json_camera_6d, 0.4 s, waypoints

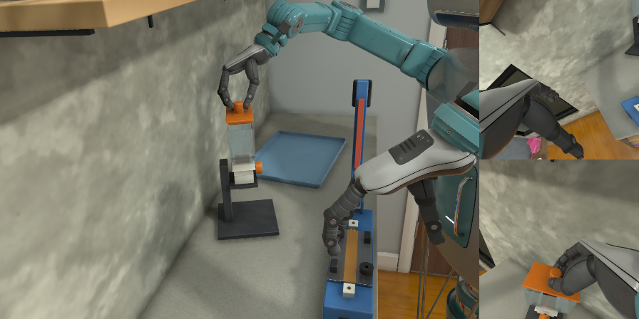R -1 -126 911, 0 100 -5, -99 0 16, 16, tips 16 32 124, 20 64 125, 4 63 125. L 168 90 468, 7 89 45, 100 -5 -5, 96, tips 15 12 123, 21 -106 124, 4 -106 125. Base. Camera 619, -7 -89 -45
{"right": {"position": [-0.001, -0.126, 0.911], "rotation": [-0.156, -0.052, -0.986, -0.988, 0.004, 0.156], "gripper": 0.016, "thumb": [0.016, 0.032, 0.124], "index": [0.020, 0.064, 0.125], "middle": [0.004, 0.063, 0.125]}, "left": {"position": [0.168, 0.090, 0.468], "rotation": [0.024, -0.453, 0.891, 0.997, -0.054, -0.055], "gripper": 0.096, "thumb": [0.015, 0.012, 0.123], "index": [0.021, -0.106, 0.124], "middle": [0.004, -0.106, 0.125]}, "base": [0.000, 0.000, 0.000]}

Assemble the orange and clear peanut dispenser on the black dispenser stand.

{"right": {"position": [-0.002, -0.124, 0.911], "rotation": [-0.151, -0.050, -0.987, -0.989, 0.003, 0.151], "gripper": 0.002, "thumb": [0.017, 0.041, 0.121], "index": [0.021, 0.055, 0.122], "middle": [0.005, 0.063, 0.125]}, "left": {"position": [0.168, 0.090, 0.468], "rotation": [0.024, -0.453, 0.891, 0.997, -0.054, -0.055], "gripper": 0.096, "thumb": [0.015, 0.012, 0.123], "index": [0.021, -0.106, 0.124], "middle": [0.004, -0.106, 0.125]}, "base": [0.000, 0.000, 0.000]}
